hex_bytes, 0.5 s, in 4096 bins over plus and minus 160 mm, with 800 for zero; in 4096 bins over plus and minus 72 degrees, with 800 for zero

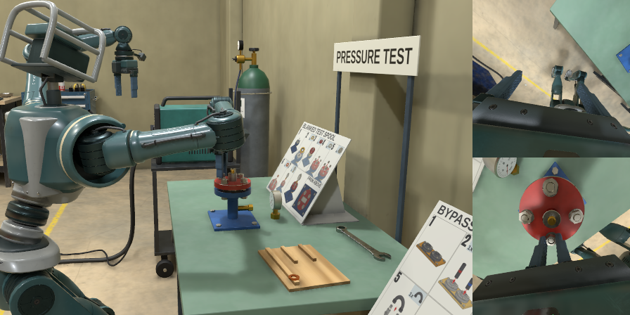R -45 348 1415, 0 100 1, -38 1 -92, 18. L -405 121 1711, 0 100 0, 65 0 -76, 110. Base. Camera 499, 0 21 98, 100 0 0

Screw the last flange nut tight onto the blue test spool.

80680A8107FD804E74E89800800800800800800000800800800
